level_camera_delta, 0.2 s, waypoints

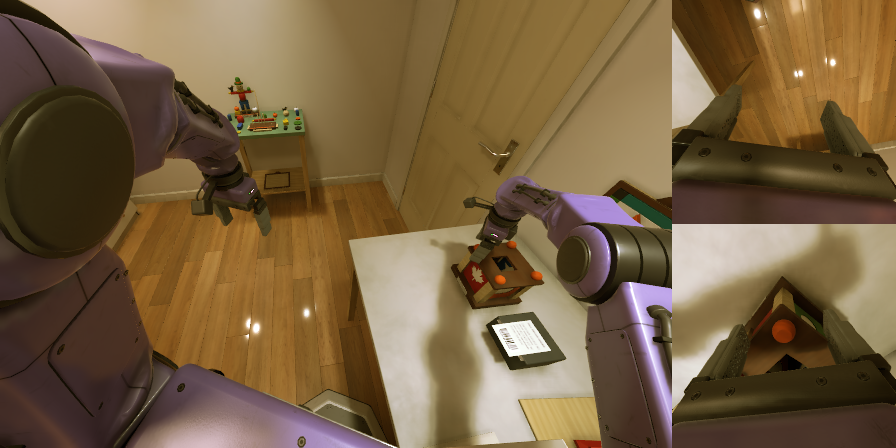R 443 560 416, 0 100 0, 55 0 83, 88. L -210 385 354, 0 100 0, -95 0 30, 94. Base. Camera 713, 0 74 68, 100 0 0

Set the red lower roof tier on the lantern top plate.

R501494497 L500500500 B500500500
